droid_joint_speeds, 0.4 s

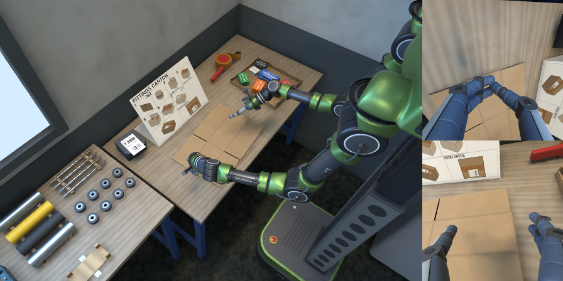R joints -1 9 71 57 -56 50, 645 -119 114, 64 9 -76, 7 -100 -7, 125, tips 0 -72 145, 12 70 147, -12 70 147. L joints 18 5 76 52 -36 119, 610 311 105, 35 -11 -93, 91 -20 37, 0, tips 0 3 144, 12 -5 146, -12 -5 146. Torso joints 782. Base. Camera 95 846 1368, 35 -46 -82, -79 -61 1

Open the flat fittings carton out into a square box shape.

[0.00, 0.20, -0.71, 0.35, 0.23, -0.57, 0.01, 0.000, 0.000, 0.000, 0.000, 0.000, 0.000, 0.000, 0.000, 0.000, 0.00, 0.17, -0.65, 0.67, 0.23, -0.79, 1.00, 0.000, 0.000, 0.000, 0.000, 0.000, 0.000, 0.000, 0.000, 0.000, 0.000, 0.000, 0.000, 0.000]
